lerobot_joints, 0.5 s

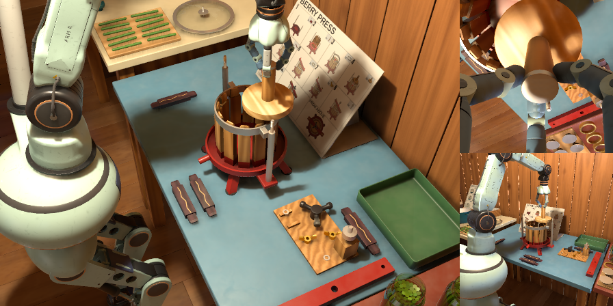R joints 16 9 93 3 69 46, 445 -119 344, 2 0 -100, 47 -88 0, 25, tips 0 -19 145, 21 13 145, -15 8 145. Torso joints 253. Base. Camera -53 -998 1136, 28 62 -73, 91 -42 -1
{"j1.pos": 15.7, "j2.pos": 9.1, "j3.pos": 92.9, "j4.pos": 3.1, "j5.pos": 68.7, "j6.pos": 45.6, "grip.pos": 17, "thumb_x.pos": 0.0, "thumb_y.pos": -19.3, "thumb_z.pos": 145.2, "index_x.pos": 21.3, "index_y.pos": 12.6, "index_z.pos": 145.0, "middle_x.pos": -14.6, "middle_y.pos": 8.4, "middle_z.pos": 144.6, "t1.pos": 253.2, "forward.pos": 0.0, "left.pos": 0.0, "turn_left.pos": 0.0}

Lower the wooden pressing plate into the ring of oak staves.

{"j1.pos": 12.7, "j2.pos": 2.6, "j3.pos": 103.7, "j4.pos": 3.3, "j5.pos": 64.5, "j6.pos": 48.2, "grip.pos": 7, "thumb_x.pos": 0.0, "thumb_y.pos": 3.5, "thumb_z.pos": 132.4, "index_x.pos": -6.8, "index_y.pos": -6.2, "index_z.pos": 126.0, "middle_x.pos": 11.0, "middle_y.pos": -6.4, "middle_z.pos": 125.9, "t1.pos": 253.2, "forward.pos": 0.0, "left.pos": -0.1, "turn_left.pos": 0.0}
